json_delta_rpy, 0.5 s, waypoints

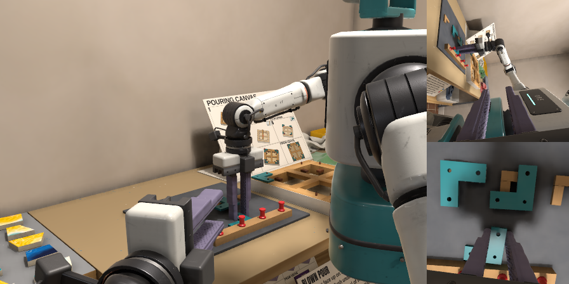R 383 -318 21, 0 0 -100, -58 -81 0, 27. L 270 227 251, 0 -100 0, 1 0 100, 30. Base. Camera 104 704 458, 31 -92 -23, -95 -32 -2

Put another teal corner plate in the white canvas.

{"right": {"position": {"x": -3.9, "y": -4.1, "z": 51.4}, "grip": 0.00}, "left": {"position": {"x": 0.1, "y": -0.2, "z": 0.1}, "rotation": {"roll": -0.1, "pitch": 0.0, "yaw": -0.1}}}
